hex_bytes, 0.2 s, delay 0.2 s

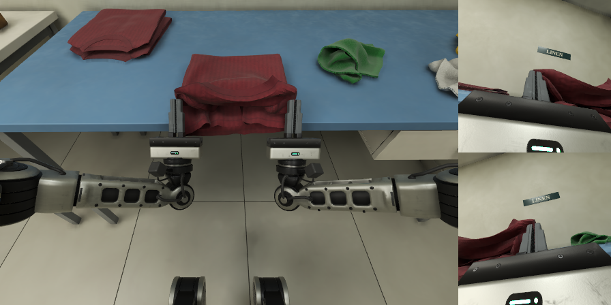R 146 302 370, 0 -70 71, 100 0 0, 4. L -119 301 373, 1 -71 71, 100 0 -1, 2. Base. Head 0 52. Camera 1155, 0 79 62, 100 0 0

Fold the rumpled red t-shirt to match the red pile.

81C8117D0803946807FBF8187EE7CB80693A7FEFC6800800800800800
